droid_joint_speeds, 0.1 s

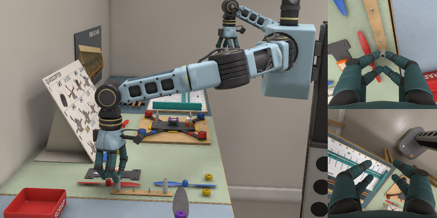R joints 120 98 -93 120 -80 114 70, 326 -422 255, 0 0 -100, -70 71 0, 42, tips 19 -29 131, 19 29 131, -19 29 131, -19 -29 131. L joints 86 75 -101 63 -84 76 78, 452 582 47, -1 0 -100, 0 100 0, 7, tips 18 12 130, 19 -11 130, -19 -6 129, -19 7 128. Torso joints 723. Base. Camera 9 1534 509, 29 -92 -26, -95 -31 2

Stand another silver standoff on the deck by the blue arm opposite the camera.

[0.00, 0.00, 0.00, 0.00, 0.00, 0.00, 0.00, 0.62, 0.000, 0.000, 0.000, 0.000, 0.000, 0.000, 0.000, 0.000, 0.000, 0.000, 0.000, 0.000, 0.21, 0.14, 0.11, 0.78, -0.21, 0.27, 0.22, 1.00, 0.000, 0.000, 0.000, 0.000, 0.000, 0.000, 0.000, 0.000, 0.000, 0.000, 0.000, 0.000, 0.000, 0.000, 0.000, 0.00]
